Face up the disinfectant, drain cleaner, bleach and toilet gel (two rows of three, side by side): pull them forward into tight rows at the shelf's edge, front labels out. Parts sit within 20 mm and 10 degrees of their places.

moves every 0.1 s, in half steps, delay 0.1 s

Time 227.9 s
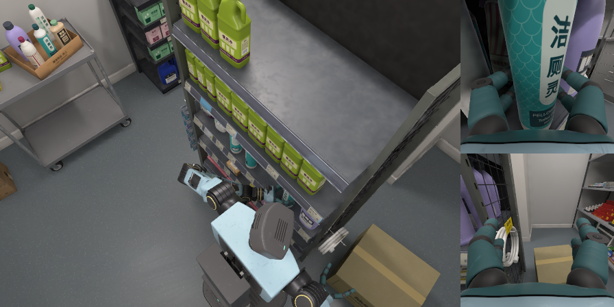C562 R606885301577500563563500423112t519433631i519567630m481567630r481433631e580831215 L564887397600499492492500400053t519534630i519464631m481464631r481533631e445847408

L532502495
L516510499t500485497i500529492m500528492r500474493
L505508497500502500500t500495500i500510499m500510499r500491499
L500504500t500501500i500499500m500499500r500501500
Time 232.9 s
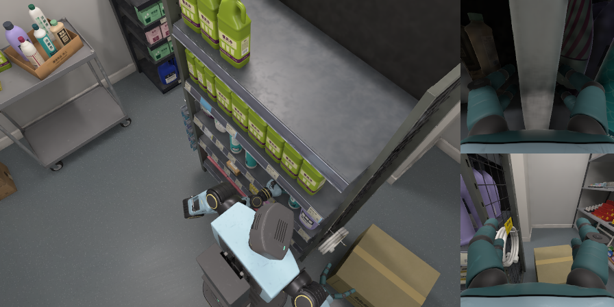C562 R606885301577500563563500423112t519433631i519567630m481567630r481433631e580831215 L564888422583500556556500417063t519539631i519460631m481460631r481539631e447865376

Lt500488500i500512500m500512500r500488500
Lt500495500i500505500m500505500r500496500
Lt500494498i500509498m500510498r500491498
Lt500487496i500522493m500523493r500479494
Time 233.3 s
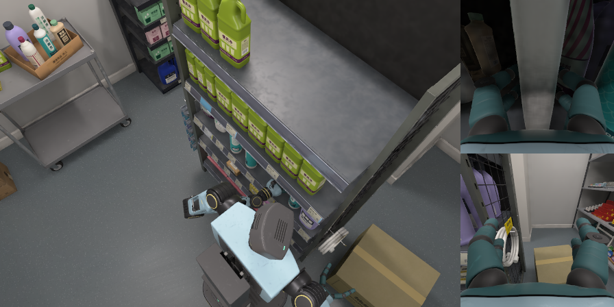C562 R606885301577500563563500423112t519433631i519567630m481567630r481433631e580831215 L564888422583500556556500417043t519529632i519469632m481469632r481529631e447865376

Lt500478492i500535486m500535486r500467487
L498498498m500535486r500466486
L498494498
L498490498i500534486r500468487
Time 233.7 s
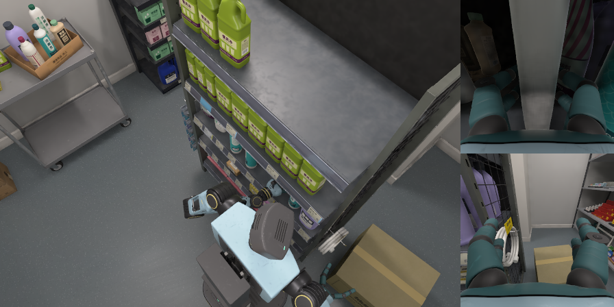C562 R606885301577500563563500423112t519433631i519567630m481567630r481433631e580831215 L564888422583500556556500417039t519527630i519471631m481471631r481527630e447865376

L498488500
L498490500
hold
hold
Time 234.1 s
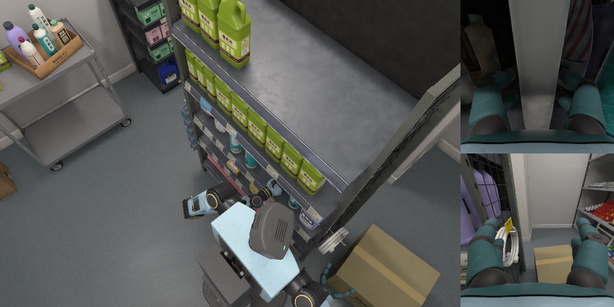C562 R606885301577500563563500423112t519433631i519567630m481567630r481433631e580831215 L564887422583500556556500417039t518527630i519471631m481471631r481527630e447865375

hold
L505498513500498500500
L513498532500496500500
L522498557500492500500
L530496577500490500500
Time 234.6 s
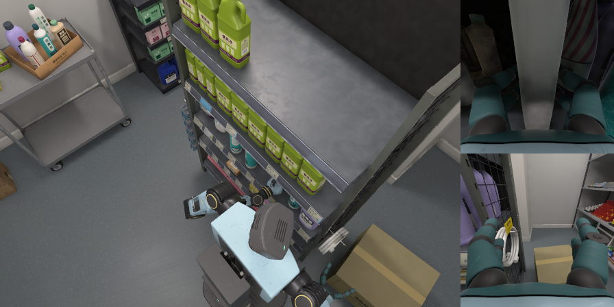C562 R606885301577500563563500423112t519433631i519567630m481567630r481433631e580831215 L565887425582500557557500418039t518527630i519471631m481471631r481527630e448865376

L538496596500486500500
L545496611500484500500e579528525
L550496622500482500500
L551496626498482500500
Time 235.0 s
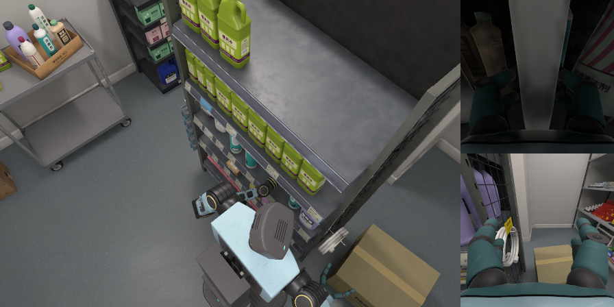C562 R606885301577500563563500423112t519433631i519567630m481567630r481433631e580831215 L572887441578499563563500422039t518527630i519471631m481471631r481527630e458870378

L548496623498484500500
L544496613498484500500
L537496599500486500500
L531496581500488500500
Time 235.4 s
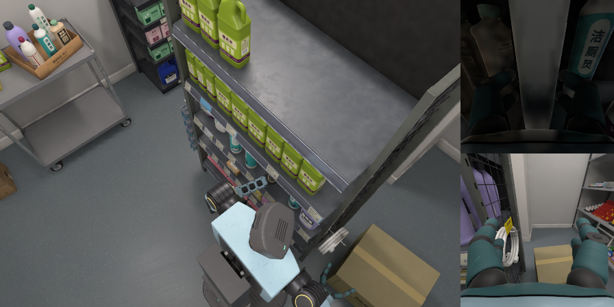C562 R606885301577500563563500423112t519433631i519567630m481567630r481433631e580831215 L580886461572500569569500428039t518527630i519471631m481471631r481527630e472872385

L524496565500490500500
L518498547
L510502531
L505508515t500485496i500526491m500527491r500475491
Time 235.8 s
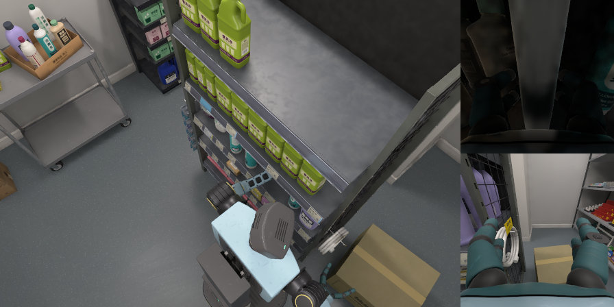C562 R606885301577500563563500423112t519433631i519567630m481567630r481433631e580831215 L584886471569499573573500431039t518527630i519471631m481471631r481527630e482871391

L499508506t500495499i500509498m500509498r500491498
Lt500501500i500499500m500499500r500501500
L498500498t500503500i500497500m500497500r500503500
Lt500505500i500495500m500495500r500505500
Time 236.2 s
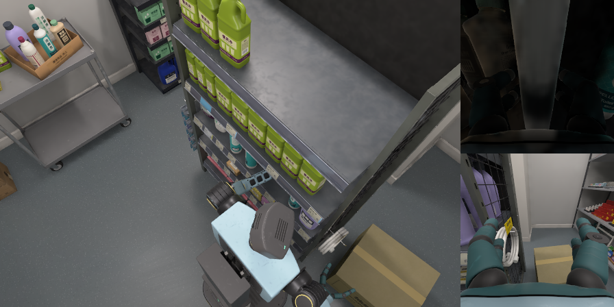C562 R606885301577500563563500423112t519433631i519567630m481567630r481433631e580831215 L584888472568499573573500432042t518528630i519470631m481469631r481529631e483870393

Lt500512500i500489500m500489500r500512500
Lt500512500i500491500m500491500
Lt500507500m500494500r500508500
Li500498500r500503500
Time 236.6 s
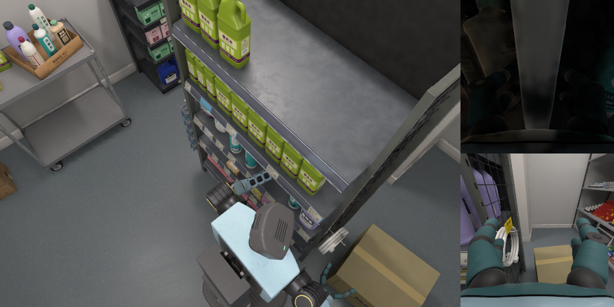C562 R606885301577500563563500423112t519433631i519567630m481567630r481433631e580831215 L584888472568499573573500432063t518540630i519461631m481460631r481539631e483870393

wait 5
L496500499
hold
hold
hold
L487498488500502500500
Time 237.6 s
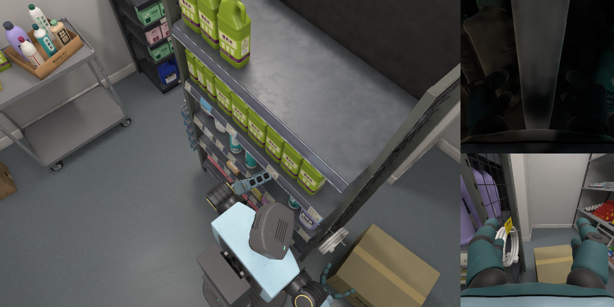C562 R606885301577500563563500423112t519433631i519567630m481567630r481433631e580831215 L584888472568500573573500432064t518541630i519460631m481460631r481540631e483870393

L477498476500504500500
L462498457500510500500
L455498440500516500500t500501500i500498500m500498500r500502500
L460496425500526500500
